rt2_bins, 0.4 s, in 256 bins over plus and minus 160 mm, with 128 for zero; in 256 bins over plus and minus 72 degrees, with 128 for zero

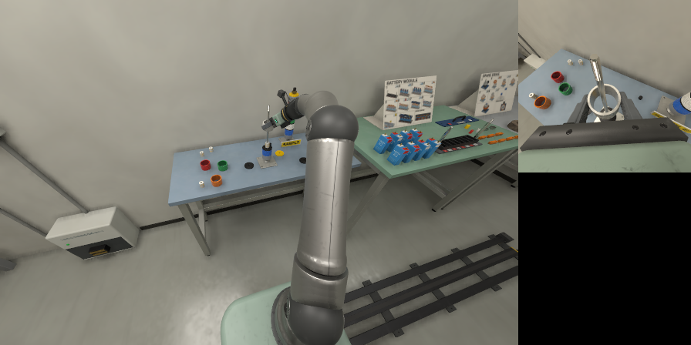R 746 -125 978, 62 44 -64, 57 -82 -1, 52. Base. Camera 12 128 1395, 70 -20 -69, -27 -96 0

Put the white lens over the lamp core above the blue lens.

0 128 128 63 128 128 128 157 128 128 128
